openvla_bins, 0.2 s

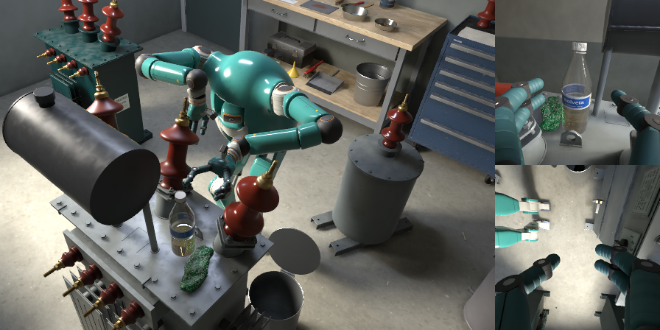R -185 -110 1568, -6 76 65, -46 56 -69, 45, tips 0 -32 146, 12 31 147, -12 30 147. L -134 68 1260, -47 56 -68, -88 -35 32, 88, tips 0 53 145, 12 -52 147, -12 -52 146. Camera 1996, 6 -76 -65

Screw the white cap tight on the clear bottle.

128 128 128 128 128 128 92 128 128 128 128 128 128 128 128 128 145 112 145 128 128 128 178 128 128 128 128 128 128 128 128 128
